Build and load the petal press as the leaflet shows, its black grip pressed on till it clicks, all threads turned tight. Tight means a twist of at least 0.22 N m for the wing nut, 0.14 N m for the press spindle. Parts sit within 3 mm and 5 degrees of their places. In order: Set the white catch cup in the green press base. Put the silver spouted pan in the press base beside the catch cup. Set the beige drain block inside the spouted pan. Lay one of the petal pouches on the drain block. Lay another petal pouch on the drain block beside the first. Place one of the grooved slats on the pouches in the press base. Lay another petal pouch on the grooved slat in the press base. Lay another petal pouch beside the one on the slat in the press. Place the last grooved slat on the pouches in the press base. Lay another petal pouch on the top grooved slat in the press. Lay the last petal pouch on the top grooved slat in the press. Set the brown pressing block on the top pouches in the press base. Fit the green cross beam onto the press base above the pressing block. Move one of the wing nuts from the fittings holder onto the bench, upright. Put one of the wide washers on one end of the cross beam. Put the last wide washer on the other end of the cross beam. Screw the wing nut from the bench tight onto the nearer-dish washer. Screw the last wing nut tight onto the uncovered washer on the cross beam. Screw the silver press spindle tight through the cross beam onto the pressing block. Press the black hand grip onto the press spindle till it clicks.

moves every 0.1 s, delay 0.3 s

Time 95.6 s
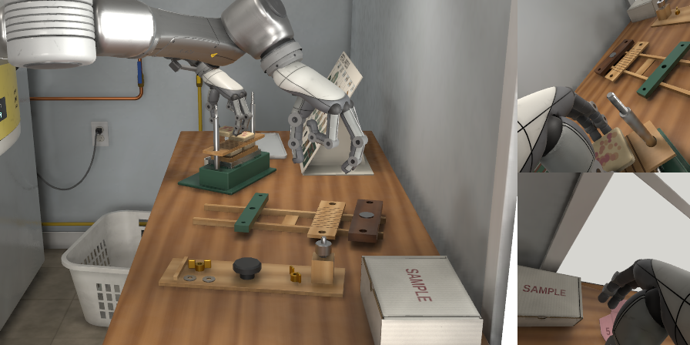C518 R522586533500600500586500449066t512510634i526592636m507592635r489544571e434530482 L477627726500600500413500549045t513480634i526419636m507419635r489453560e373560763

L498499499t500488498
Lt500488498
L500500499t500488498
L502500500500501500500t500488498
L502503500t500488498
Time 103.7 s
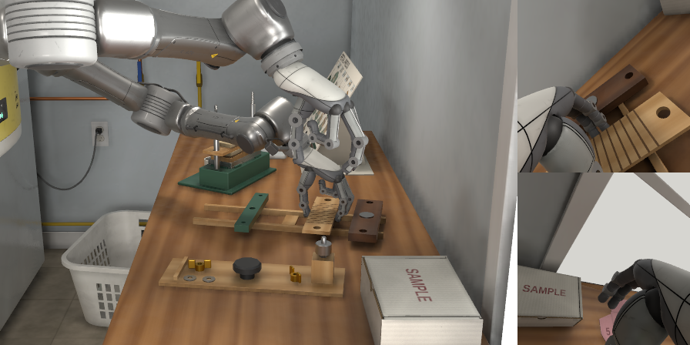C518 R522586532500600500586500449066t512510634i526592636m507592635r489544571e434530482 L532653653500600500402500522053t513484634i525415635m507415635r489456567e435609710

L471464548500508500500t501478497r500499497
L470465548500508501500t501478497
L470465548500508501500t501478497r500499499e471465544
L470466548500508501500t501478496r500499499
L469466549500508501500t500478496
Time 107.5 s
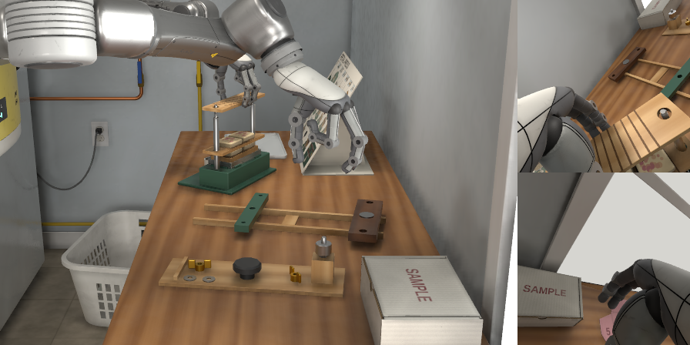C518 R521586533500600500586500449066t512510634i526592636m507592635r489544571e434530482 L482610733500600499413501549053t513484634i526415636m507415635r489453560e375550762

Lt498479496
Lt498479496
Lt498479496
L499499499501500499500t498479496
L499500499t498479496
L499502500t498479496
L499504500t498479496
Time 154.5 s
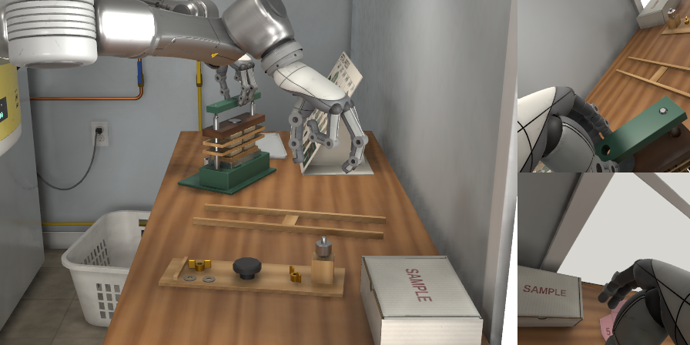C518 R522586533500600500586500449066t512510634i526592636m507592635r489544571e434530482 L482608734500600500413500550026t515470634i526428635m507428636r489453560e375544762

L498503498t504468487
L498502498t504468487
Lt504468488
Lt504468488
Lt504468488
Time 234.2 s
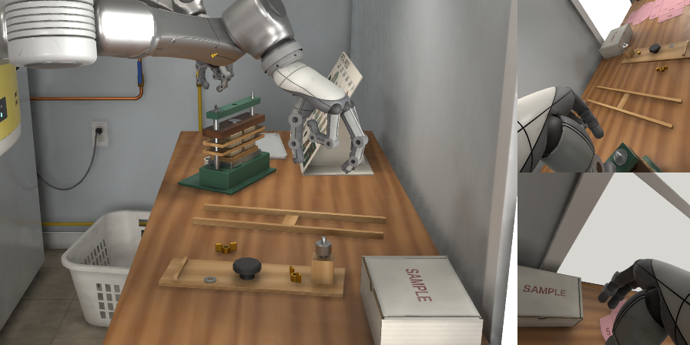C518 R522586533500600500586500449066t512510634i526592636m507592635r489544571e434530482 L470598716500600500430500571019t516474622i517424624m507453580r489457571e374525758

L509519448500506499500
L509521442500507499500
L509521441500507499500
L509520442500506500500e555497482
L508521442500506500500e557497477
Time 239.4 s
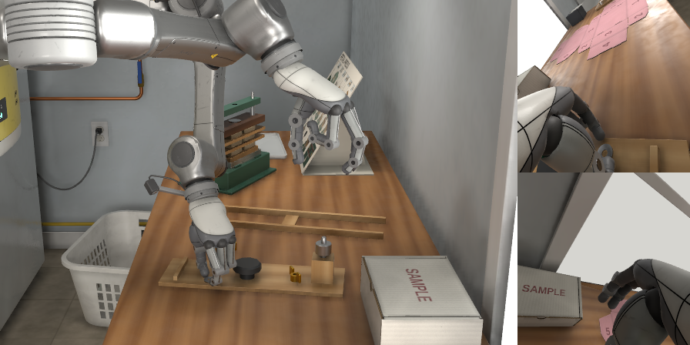C518 R521587532500600500586500449066t512510634i526592636m507592635r489544571e434530482 L474659579500600500455500589009t517467622i518429623m507453580r489457571e464540657

Lt500499499i500501499
L499500501t500496498i500504498m500500498r500500499
Lt501494497i501506497m500500496r500500497
Lt501494498
Lm500500497r500500497
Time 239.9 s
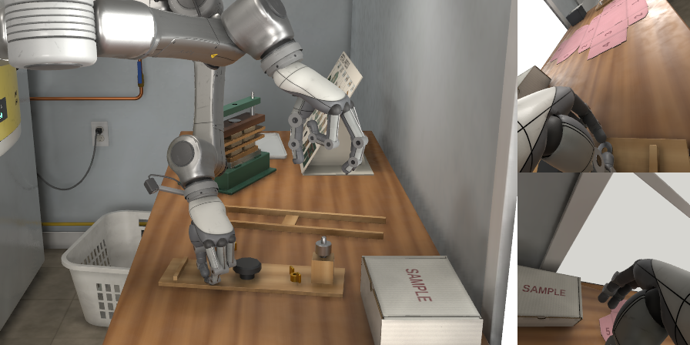C518 R521586532500600500586500449066t512510634i526592636m507592635r489544571e434530482 L474659579500600500455500589005t517463623i518432624m507453580r489457571e464540656

Lm500500497r500500497
Lm500500497r500500497
Lm500500497r500499497
Lm500500497r500499497
hold
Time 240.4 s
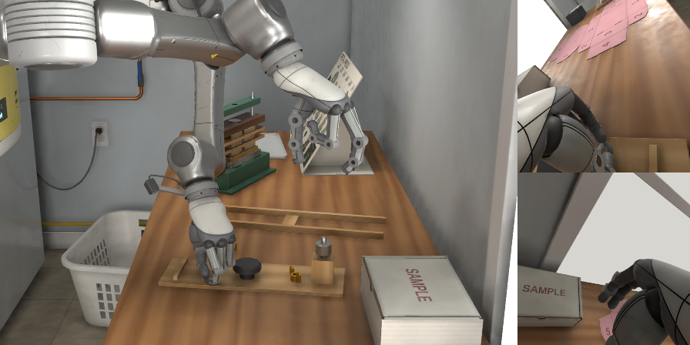C518 R521586532500600500586500449066t512510634i526592636m507592635r489544571e434530482 L474659579500600500455500589005t517463622i518432623m507453575r489457567e464540656

Lt501492497i501508497m500500497r500499498
L499499501t501485494i502515493m500499498
L499498501t503477490i504522489r500499499
L499497501t503477490m500499499r500499499
Lt503477490i505523488
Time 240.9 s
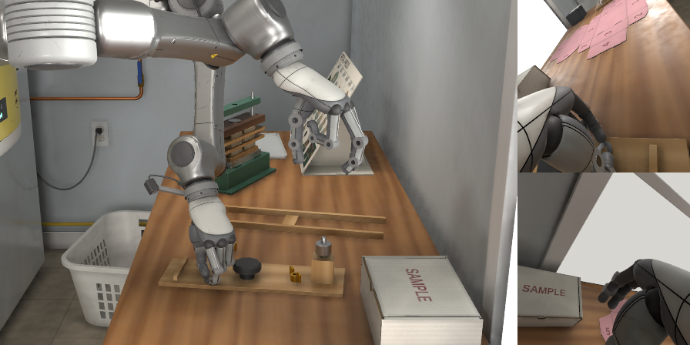C518 R521586532500600500586500449066t512510634i526592636m507592635r489544571e434530482 L474659579500600500455500589005t517463622i518432623m507453570r489455562e464540656

L499498501t503478490r500499499
L499498501t503478490m500500499
L499497501t503477490
Lt503477490
Lt503477489
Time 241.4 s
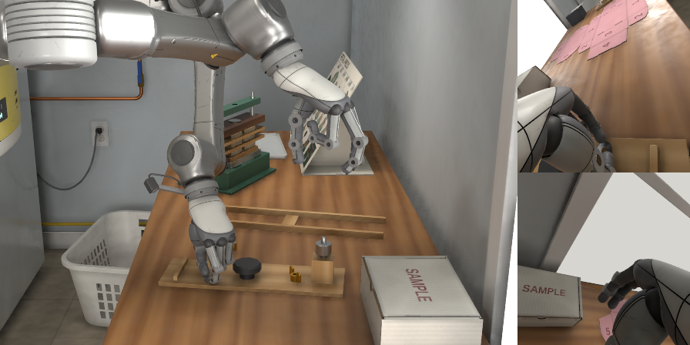C518 R521586532500600500586500449066t512510634i526592636m507592635r489544571e434530482 L474658580500600500455500589005t517463622i518431624m507452569r489454561e464540657

Lt503477489
Lt503477489
Lt503477489
L499498500t502479491i504521489
L499495500t502482493i504518491
L499489501t501484494i503516492
L500481506t501486494i503515493
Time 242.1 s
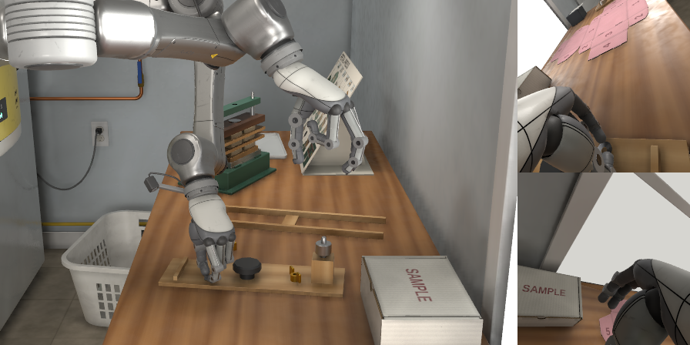C518 R521586532500600500586500449066t512510634i526592636m507592635r489544571e434530482 L474658580500600500455500589005t517463623i518431624m507452568r489453560e464539657

L501474514t501488495i502514494
L504471530t501488495i502513494
L508470544t501489495i502512494
L509473555500498500500t501489496i502512495e492481556
L508477559500497501500t501490496i502511495e489484556
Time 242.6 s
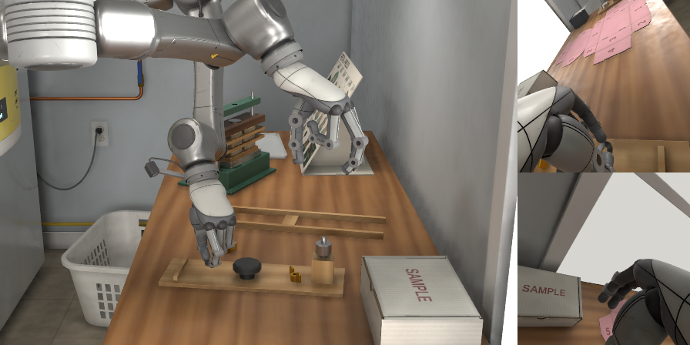C518 R521587532500600500586500449066t512510634i526592636m507592635r489544571e434530482 L475648585500600500455500589005t517463623i518431624m507452568r489453560e463530663

L507479560500496501500t501490496
L507481561500495500500t501490496
L506482561500495500500t501490496
L505482561501495501500t501490496
L505482562501494501500t501490496
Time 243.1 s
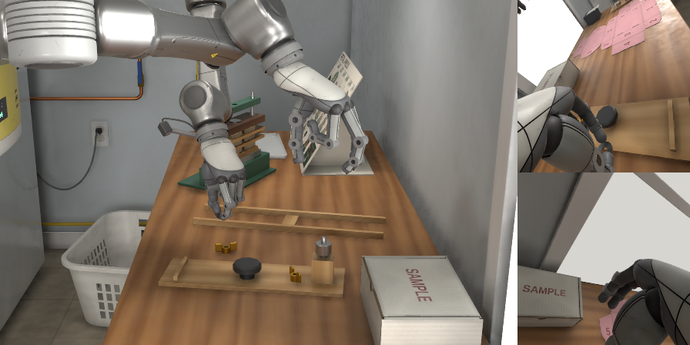C518 R521586532500600500586500449066t512510634i526592636m507592635r489544571e434530482 L479636614501600499450501587005t517463623i519431624m507452568r489453560e456521693

L505482562500493500500
L506483561500493500500
L505483561501493500500
L505483561501493501500
L505482560500493501500
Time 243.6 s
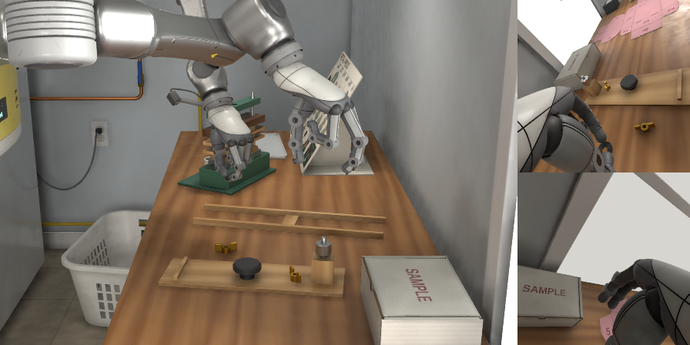C518 R521586532500600500586500449066t512510634i526592636m507592635r489544571e434530482 L482628642501600499442501582005t517463623i519431624m507452568r489453560e443517716

L506482560500494500500e459504535
L505483560501494500500e459511534
L505483560501493500500e459516532
L506483561501493500500e460520529
L505483560500493501500e464521524
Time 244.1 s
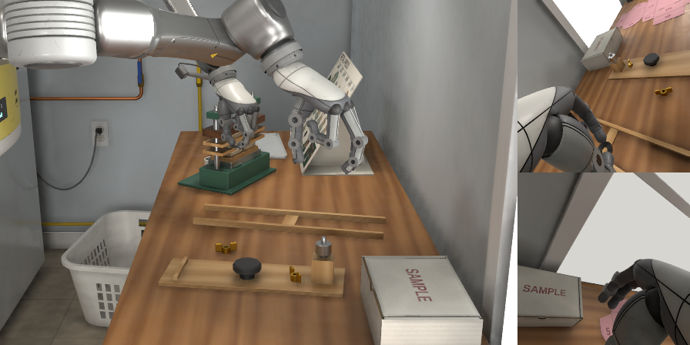C518 R521586533500600500586500449066t512510634i526592636m507592635r489544571e434530482 L485619676501600499432501574005t517463623i519431624m507452568r489453560e417518741

L505482561501493501500
L505482560501493500500
L505482559500494500500
L505483559500494500500
L506483559501493500500
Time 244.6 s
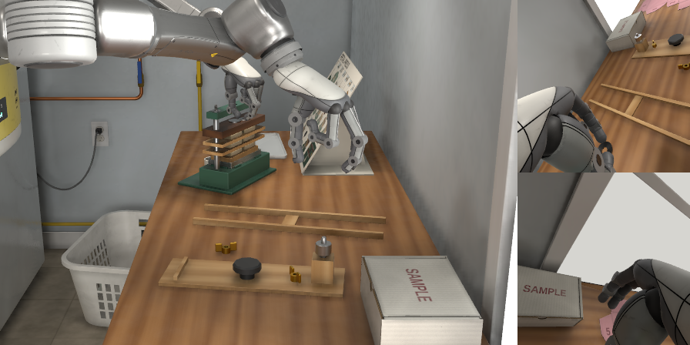C518 R521586533500600500586500449066t512510634i526592636m507592635r489544571e434530482 L488610707500600500424500565005t517463623i519431624m507452568r489453560e397525753

L505484559501493500500
L505485559501493500500
L504488556501494500500
L504493548501494500500
L503504531
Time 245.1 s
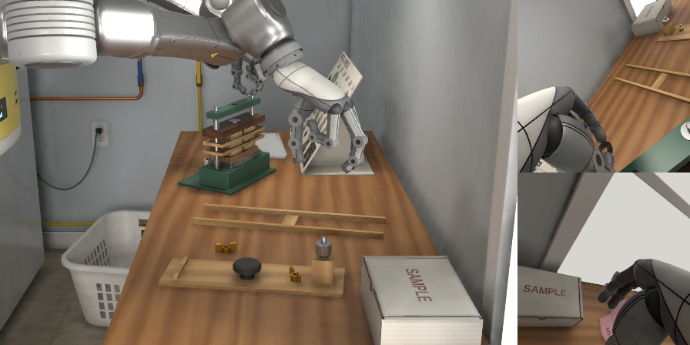C518 R521586533500600500586500449066t512510634i526592636m507592635r489544571e434530482 L491602738500600499417500555005t517463623i519431624m507452568r489453560e390527756

L501513514
L500511502
hold
hold
L498498499
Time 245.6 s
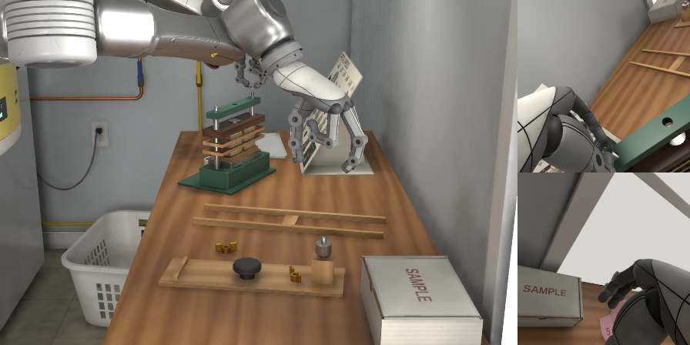C518 R522586533500600500586500449066t512510634i526592636m507592635r489544571e434530482 L493605753500600500414500551005t517463623i519431624m507452568r489453560e391529756

hold
hold
L499499498
L499499497
L499498497
hold
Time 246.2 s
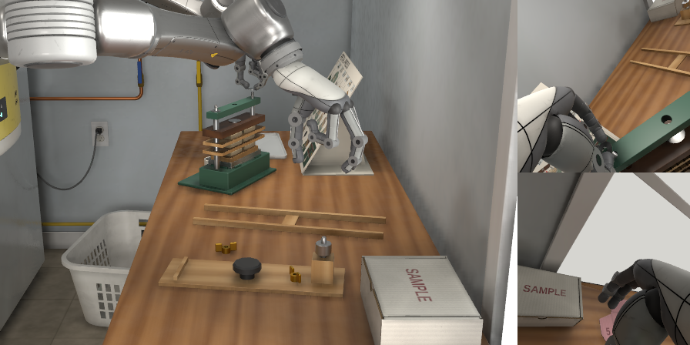C518 R521586533500600500586500449066t512510634i526592636m507592635r489544571e434530482 L493605753500600500414500551005t517463623i519431624m507452568r489453560e391529756

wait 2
L498499499
L497500499
L497502499
L498503499
L499505499
